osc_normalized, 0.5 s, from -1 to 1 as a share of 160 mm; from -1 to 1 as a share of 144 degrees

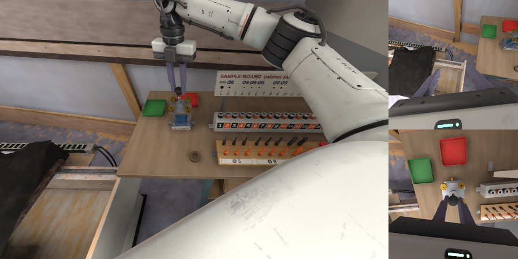R 569 -180 197, 0 0 -100, -66 -75 0, 29. L 450 310 325, 49 -9 -87, -17 -99 1, 85. Base. Head -26 50. Camera 139 -34 489, 57 -29 -77, -45 -90 0

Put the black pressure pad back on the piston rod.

[-0.005, 0.003, -0.088, 0.000, 0.000, 0.000, 0.69, 0.000, 0.000, 0.000, 0.000, 0.000, 0.000, -0.32, 0.000, 0.000, 0.000, 0.000, 0.000]
